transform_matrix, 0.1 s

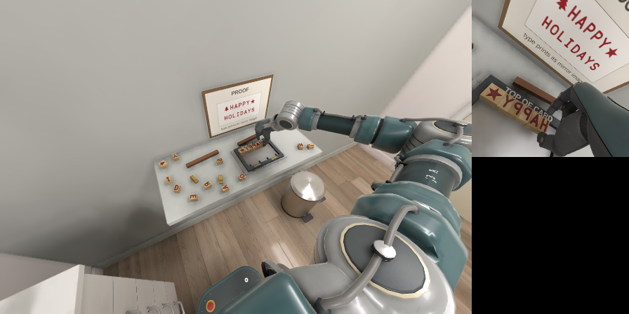R 509 -392 891, 0 -1 -100, 100 -5 0, 19, tips 15 24 125, 16 71 126, 7 44 64, -10 42 56, -22 41 51. Camera 120 -43 1384, 56 -31 -77, -49 -87 0
matrix: 0.047 0.999 0.002 0.509 0.999 -0.047 -0.012 -0.392 -0.012 0.002 -1.000 0.891; gripper: 0.019; thumb: 0.015 0.024 0.125; index: 0.016 0.071 0.126; middle: 0.007 0.044 0.064; ring: -0.010 0.042 0.056; little: -0.022 0.041 0.051

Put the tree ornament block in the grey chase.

matrix: 0.073 0.997 0.000 0.509 0.997 -0.073 -0.011 -0.385 -0.011 0.001 -1.000 0.901; gripper: 0.018; index: 0.016 0.070 0.126; middle: 0.006 0.044 0.071; ring: -0.010 0.040 0.063; little: -0.021 0.039 0.056
